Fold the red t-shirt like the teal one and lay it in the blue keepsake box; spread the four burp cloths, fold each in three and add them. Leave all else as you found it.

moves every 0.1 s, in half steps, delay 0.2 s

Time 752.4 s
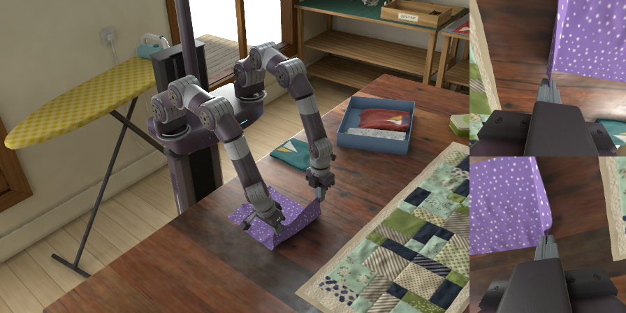C534 R514786544526594524567500426002e471676563 L556785582501600502433499575002e533672617

R521522478 L521522478498500501500
R520520480496500502500 L519520478
R518518481 L518520481498500501500
R518520481496500502500 L516520482
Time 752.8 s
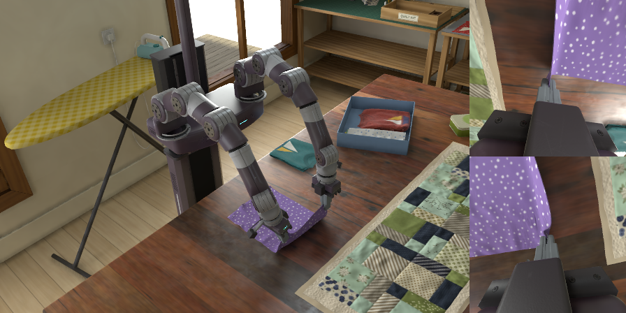C534 R519791539525594523567500425002e473684561 L561790577501600501434499575002e535680615

R514520483 L516520482
R514518483498500501500 L515520485498500501500
R512518484498500501500 L513518485
R512518488496500502500 L511518486
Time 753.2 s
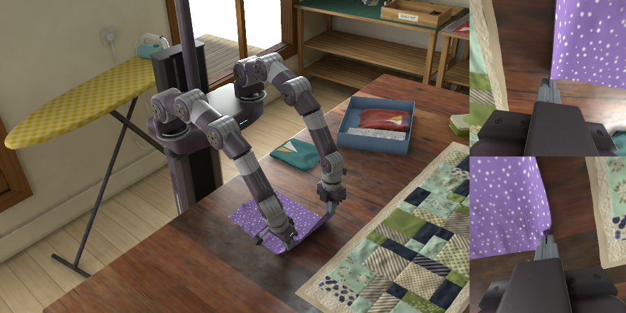C534 R522795535524595521567500425002e474692561 L564794573500600501434500575002e537688614

R510516489 L510516489
R508516490 L509516491
R508516490500500500500 L506516493
R507514492 L506514493
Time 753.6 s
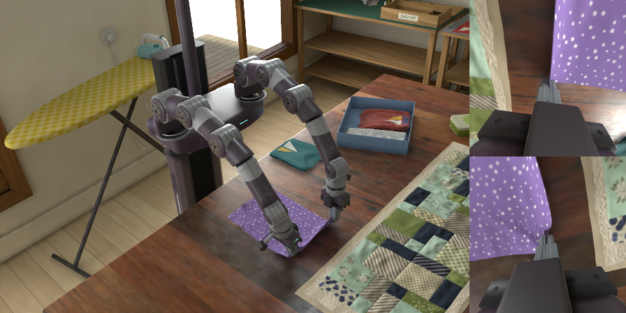C534 R525799532523595520567500425002e475700560 L567798570500600500434500575002e538695613

R506514493 L506514493
R505512496 L506512495
R502506499 L502508499
L500500500
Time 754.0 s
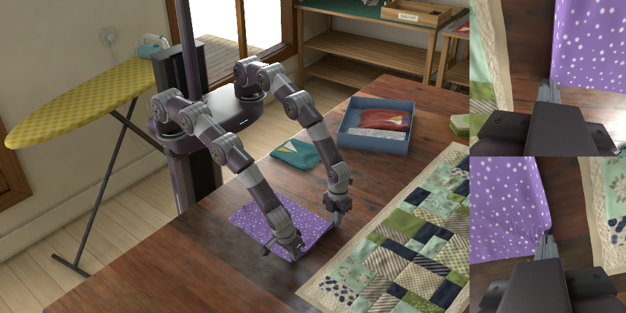C534 R527803530523595521567500425002e475707561 L568802568500600501434500575002e538701613

hold
hold
R498498501
R498498501498500501510 L498498501500500500510
R502500499490500507508 L504502498500500500508
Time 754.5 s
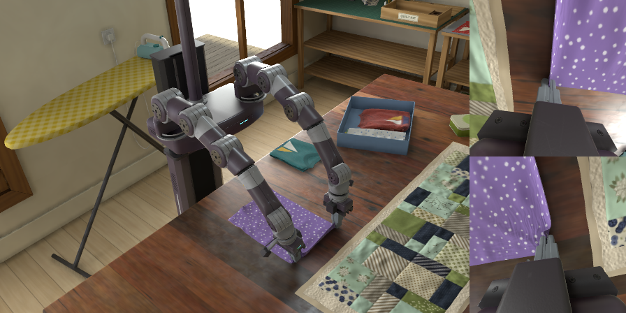C534 R527803530523595520567500425002e475708561 L568802568500600500434500575002e538701613

R506502495482502513508 L506504495500500500513
R510500493477502517500 L508502494
R510500493475502518510 L507500492498500501512
R509500491475500518500 L504500494
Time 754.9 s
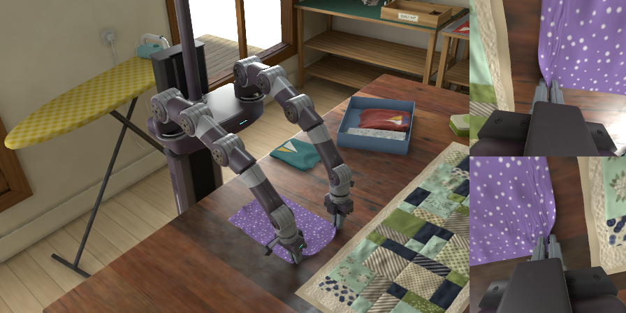C534 R528804529518598512566497425020e478707563 L570803567500600501434500575020e539705613

R507496490476500515500 L504498494
R508490490484502507500 L502490495
R510482493489502500504 L500484496500500500504
R505478502497500499500 L497478497
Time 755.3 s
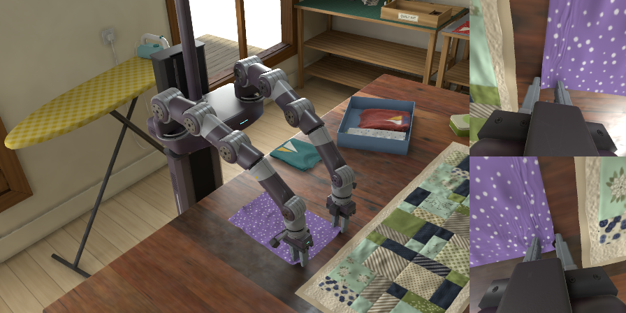C534 R530804527507600497567493426030e482708567 L571803565500600500434500575030e539707613

R498476510501500502504 L490476502500500500504
R490474517503500503500 L486474508
R487474521503500503500 L485474511
R489482516503500503500 L489482509
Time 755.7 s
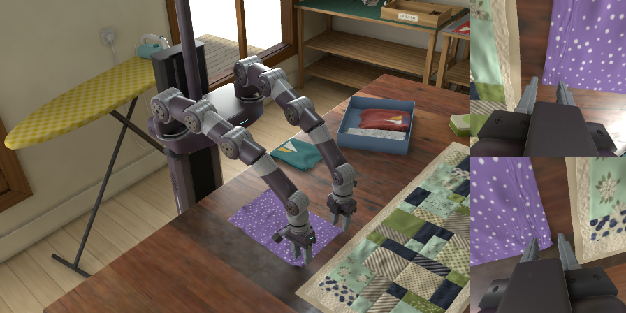C534 R531800527505600493566491425038e483702568 L570799564499600500434500575038e539702613

hold
hold
hold
L498498501
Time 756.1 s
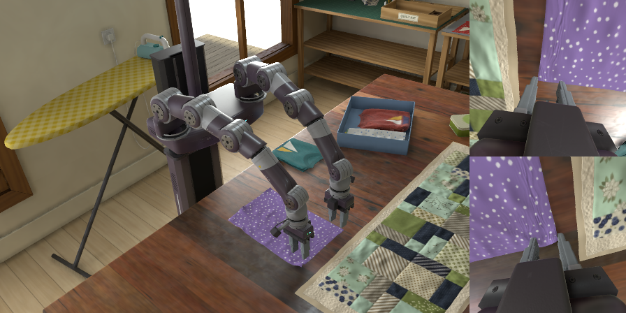C534 R530797529504600495566493425038e484699568 L569796565500600500434500575038e538698613

hold
R495496504
R495496504
hold
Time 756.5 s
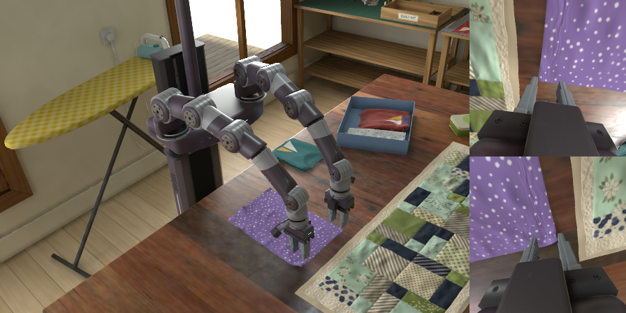C534 R530797529504600495566494425038e484699568 L569796565499600500434500575038e538698613

hold
R488510499504496505503 L487508501499496498503
R480522494510492508500 L476520500499492498500
R482528495 L478524501500494500500
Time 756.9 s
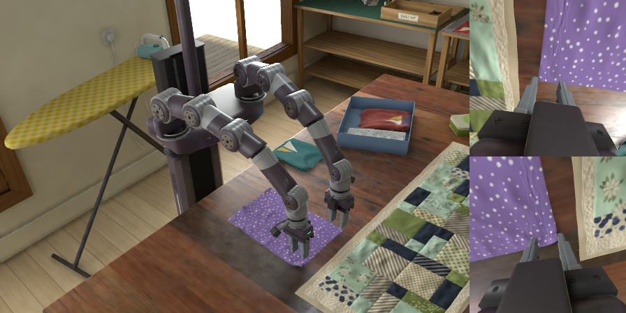C534 R530797529504600495566494425038e483700568 L569796565500600500434500575040e538698612

R491524500 L489522500
R497518503 L498518501
R499516503 L499516503
R499514503 L499512503
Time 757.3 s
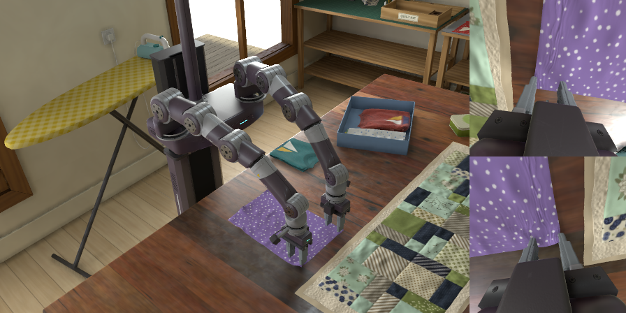C534 R527803528500600500569500428041e482709567 L565802565500600500431500572041e537703612

R496510502e498520501 L499510503
R496504502500500500497e498512501 L499506503500500500497
R498500501500500500509e500508500 L499506503500500500509
R499498503
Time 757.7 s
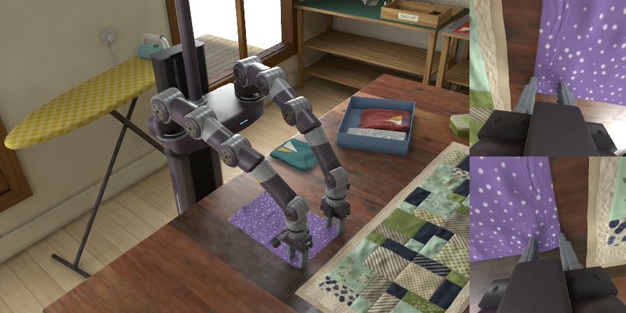C534 R527806528500600500569500427041e482713568 L566804565500600500431500572041e537705612

hold
hold
hold
hold
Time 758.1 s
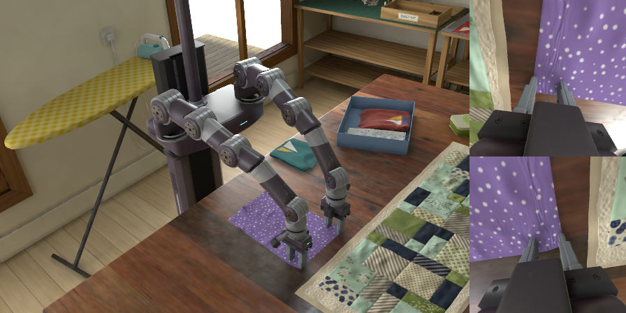C534 R527806528500600500569500427040e482713567 L566804565500600500431500572040e537705612

hold
R500498500
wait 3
R499502503
R499504503
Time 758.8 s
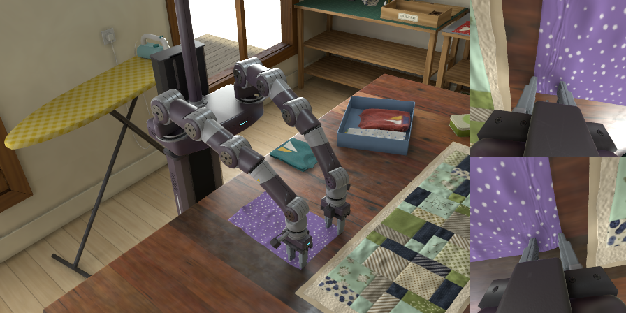C534 R527806528500600500569500427040e482714568 L566804565500600500431500572040e537706612

hold
hold
hold
R496504506500500500496 L494506507500500500495
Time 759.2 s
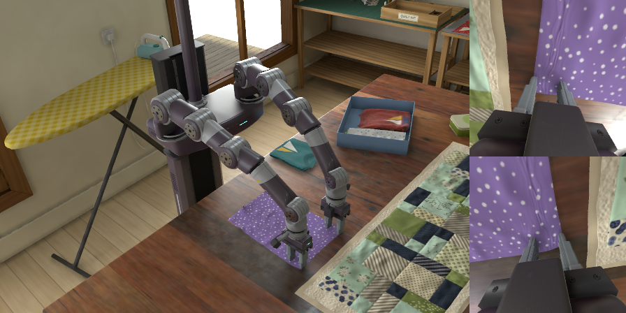C534 R527806528500600500569500427040e482715568 L566804565500600500431500572040e537706612

R493504508500500500490 L492504510500500500490
R493502508 L492506510500500500490
R491502509500500500497 L493506508500500500490
R493502508 L493506508
R493502508500500500497 L493506510
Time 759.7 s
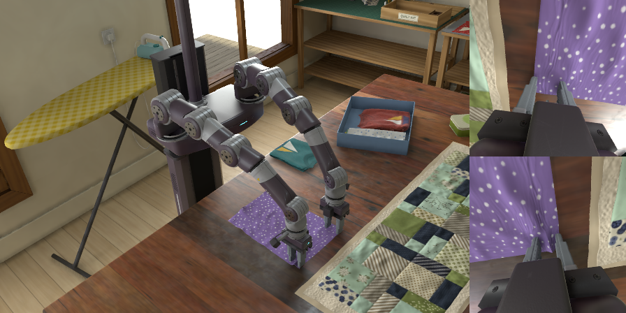C534 R527806529500600500569500427027e482711567 L565804565500600500431500572040e536704612

R494504507 L493504508500500500493
R494504507500500500496 L493506510500500500490
R493504508 L494504507
R493504508500500500496 L494504507500500500496
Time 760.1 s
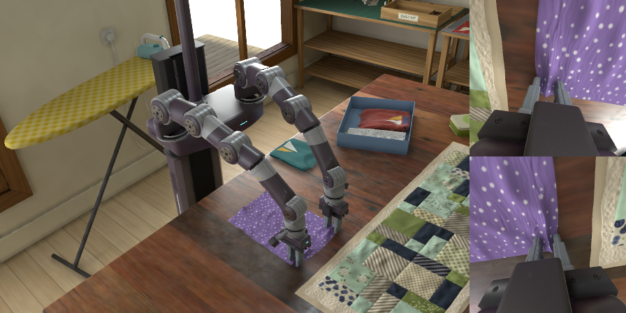C534 R526806530500600500569500427020e482709567 L564804566500600500431500572020e536702612

L493506508
R493504508500500500496 L493506508500500500496
L493506510501500502500
R494504507500500500494 L493506510501500502494
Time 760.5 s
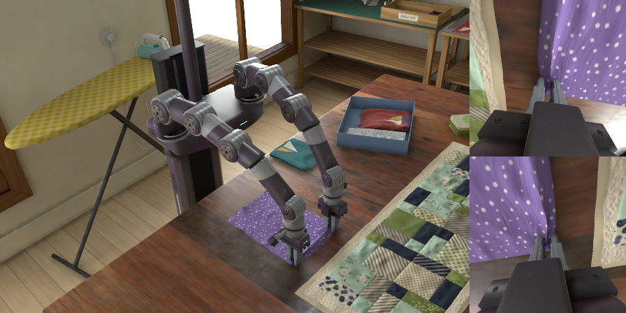C534 R525806530500600499569500427011e482707567 L563804567501600500431501572012e536701612

R493504508502500499494 L493504510501500502494
R491504509 L492504510
L493504508500500500500
hold
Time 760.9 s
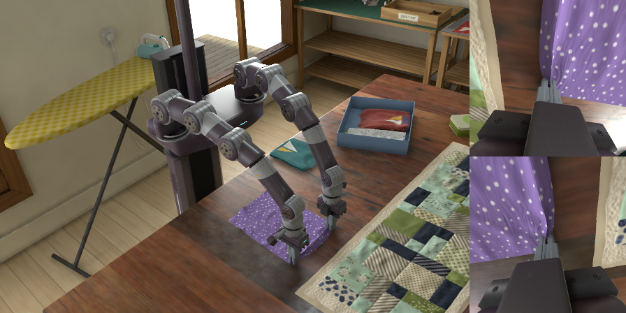C534 R525806531501600499569499427003e482706567 L563804568500600500431500572003e536701612

hold
hold
hold
R490480511e506460495 L492482510
R482456519 L486460517
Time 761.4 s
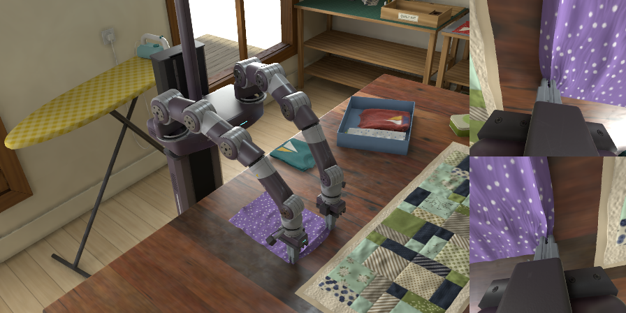C534 R524806531501600500569499427003e482705567 L562804568500600500431500572003e536700612

R482438519 L483444516
R478442523 L479446522
R477440526 L478442523
R475444527 L477444526
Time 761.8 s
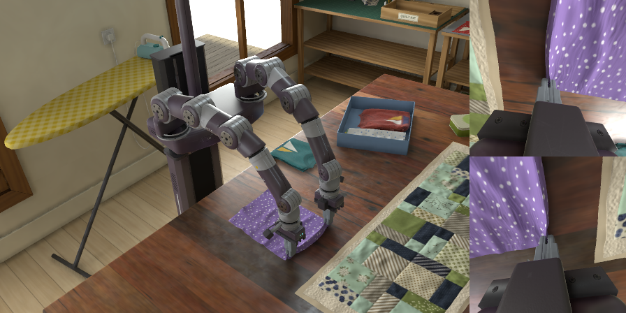C534 R521798534501600500569499427003e483688567 L560796571500600500431500572003e535687613

R474446529 L473444527
R472446530 L472444530
R469446534 L471446533
R467448534 L469446534
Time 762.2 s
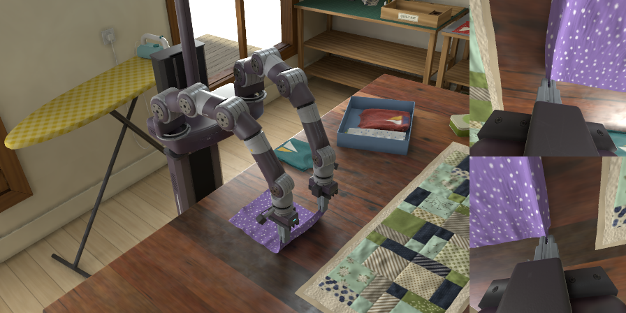C534 R516786540501600500569499427003e481673569 L555785576500600499431501572003e532673616

R468450536 L467448534
R469452534 L469452534
R471454533 L470454531
R471456533 L470456531
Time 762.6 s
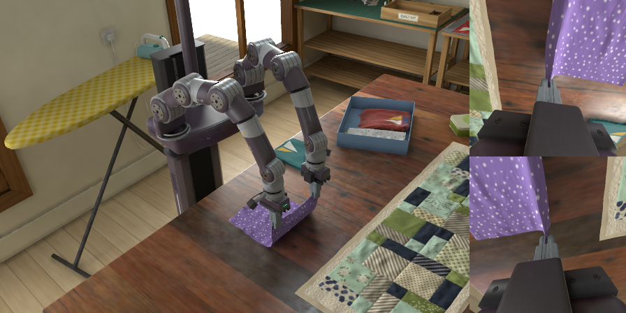C534 R511777546501600500569499427003e478662573 L549776582500600499431501572003e529663619

R471458533 L472456530
R470458531 L472458530
R470460531 L470458531
R472462530 L470460531
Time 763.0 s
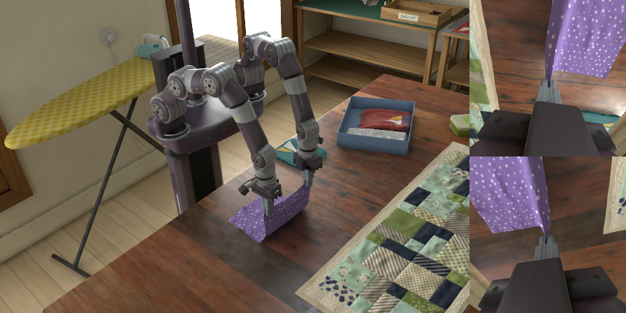C534 R504767553501600500569499427003e472649578 L542765589500600500431501572003e523650626

R472462530 L472462530
R474466529 L474466529
R482480519 L482478519
R493492508
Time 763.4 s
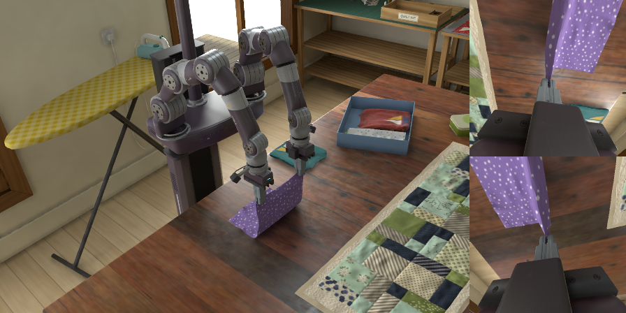C534 R498759559501600500569499427003e467641583 L537758595500600500431501572003e519642632

hold
hold
hold
hold
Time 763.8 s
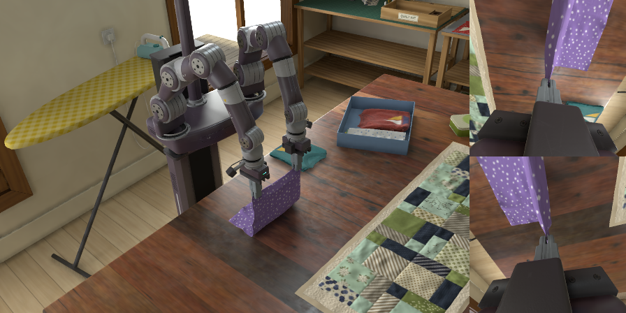C534 R497757560501600500569499427003e467640584 L535756597500600500431500572003e518642632

L497498503
L497498503
hold
hold
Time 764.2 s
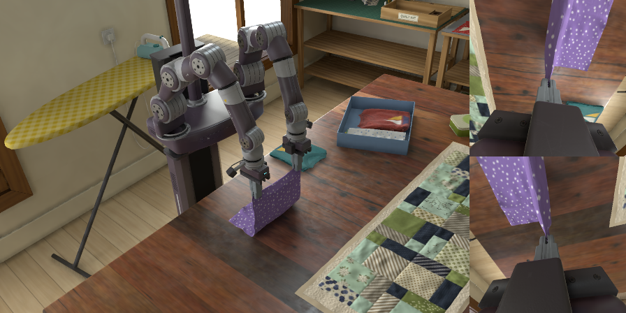C534 R497757560501600500569500427003e467640584 L535756597500600500431500572003e518641632

hold
hold
hold
B495500500
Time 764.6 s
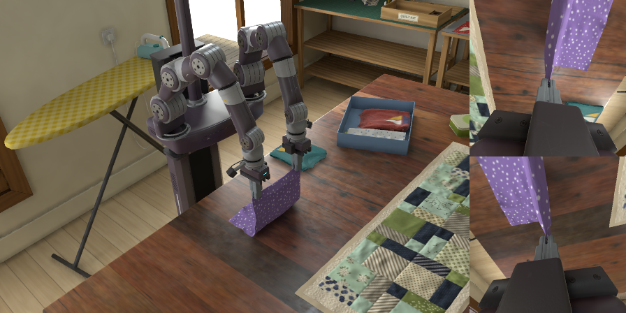C534 R497757560500600500569500427003e467640584 L535756597500600500431500572003e518641632

B482499500
B466497500
B454496500
B451496500
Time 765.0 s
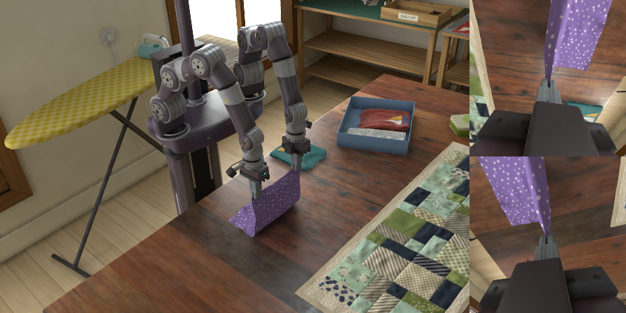C534 R495758563500600500569500427003e462640589 L533757599499600501431499572003e513641638

B457497500
B470498500
hold
hold
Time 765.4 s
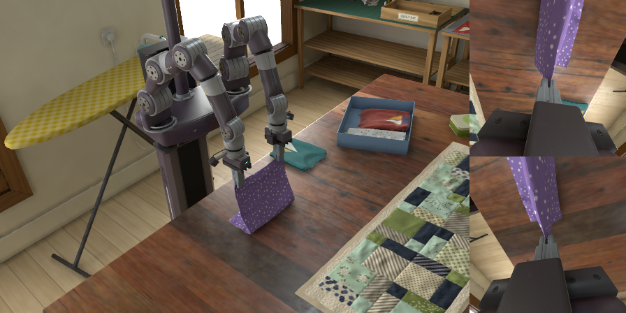C534 R479756579501600499569499427003e450640602 L517755615501600499431501572003e501642650

hold
hold
hold
hold
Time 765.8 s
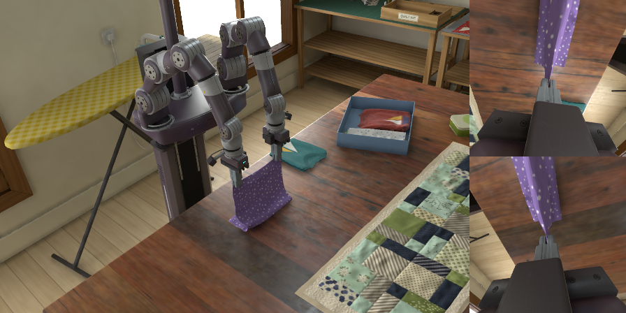C534 R480758578500600500569500427003e450640602 L519756614500600500431500572003e501642650

hold
hold
hold
R500500500
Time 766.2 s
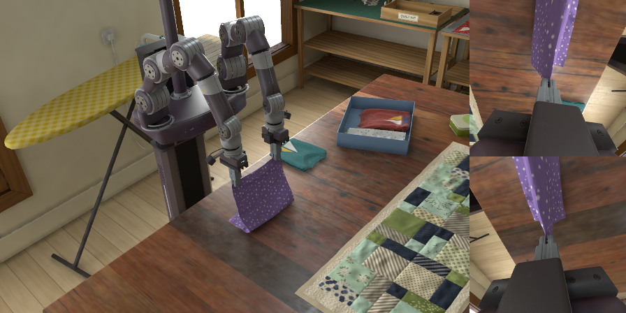C534 R479757579501600500569499427003e450640602 L517756615500600500431500572003e501642650

hold
hold
hold
hold
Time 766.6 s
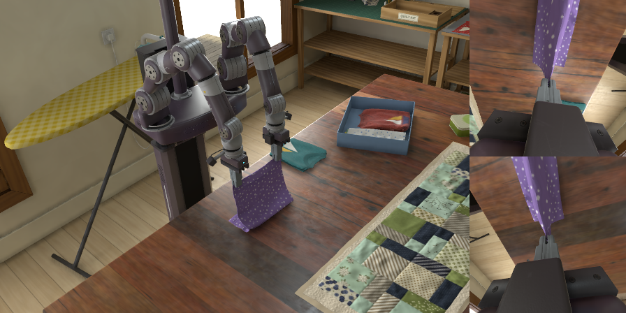C534 R479757578500600500569500427003e450640602 L518756615500600500431500572003e501641650

hold
hold
hold
hold
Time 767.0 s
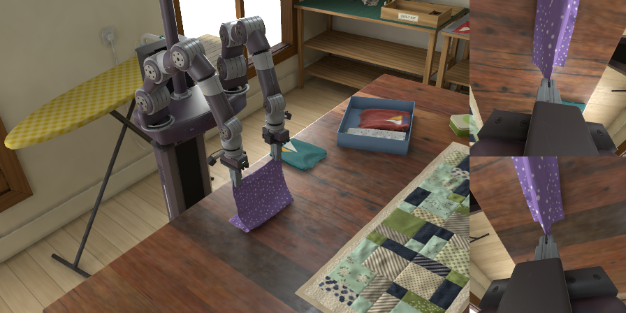C534 R480757578500600500569500427003e450640602 L518756615500600500431500572003e501642650

hold
hold
hold
R490514511 L490514511
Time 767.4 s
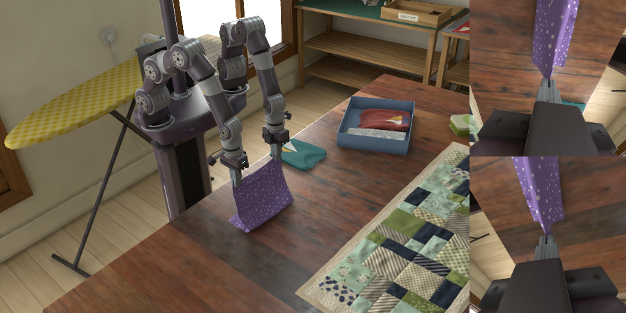C534 R479757578500600500569500427003e450640602 L518756615500600500431500572003e501641650

R479528522 L478528523
R473536527 L474534529
R473536527 L474534529
R475536527 L475536527
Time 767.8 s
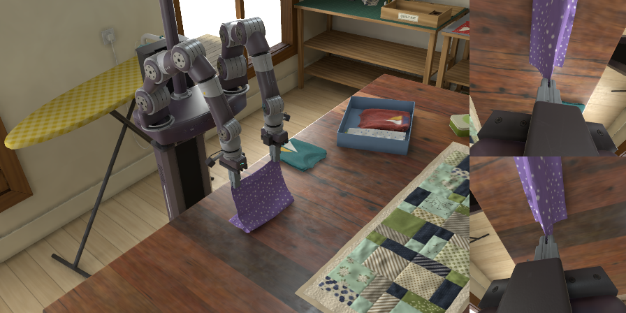C534 R477761581500600500569500427003e451642601 L515760618500600500431500573003e500643650

R477534526 L477534526
R478532525501498502500 L478532525
R478532525 L478532523
R478532523500500500500 L476532524
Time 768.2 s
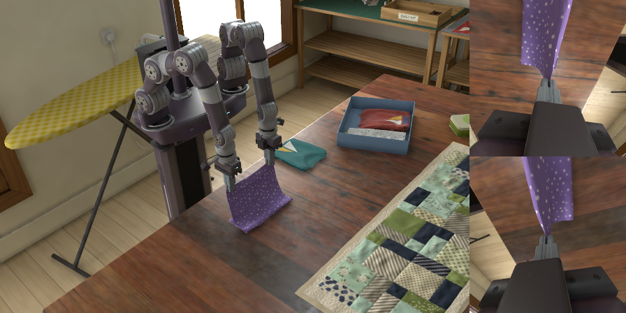C534 R472769586500600500569500427003e453646601 L510767623500600500431500573003e499647648

R478532523 L478532523
R478532523 L479532522
R479532522 L480534524
R478538525 L477536526
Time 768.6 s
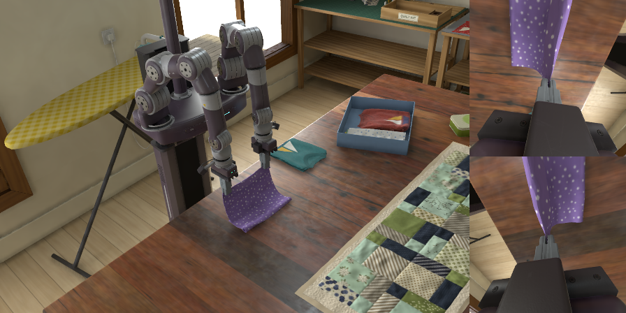C534 R468775590500600500569500428003e455649600 L506774627500600500431500573003e499650646

R477542528 L475540527
R477542526 L477542526
R476540524 L478542525
R479538521 L479538522
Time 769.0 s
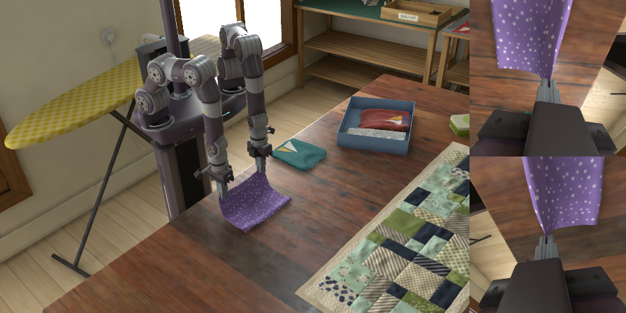C534 R463784596500600500569500428003e458658599 L501783633500600500431500572003e497658642

R482538519 L482536519
R486536517 L485534515
R489530514 L487530515
R491516509 L492518510
